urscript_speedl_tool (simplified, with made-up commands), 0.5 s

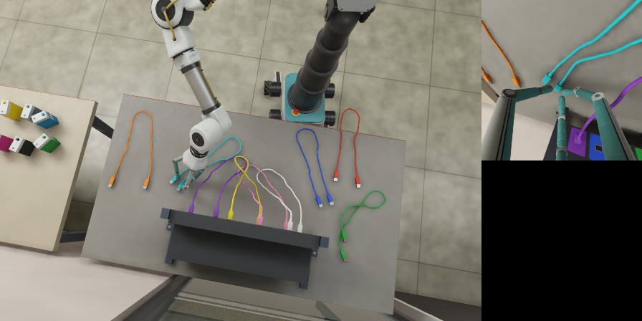R -213 1182 151, -35 84 -41, 79 3 -61, 17, tips 0 -29 199, 8 2 200, -7 4 200. Base. Camera 1218, 0 98 20, 100 0 0

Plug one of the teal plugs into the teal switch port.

speedl(in_tool([-0.004, -0.001, 0.001, 0.00, 0.01, -0.01]), a=5)
rq_move(230)
set_thumb([0.000, 0.000, 0.000])
set_index([-0.001, 0.002, 0.000])
set_middle([0.000, 0.000, 0.000])
set_base([0.000, 0.000, 0.000])
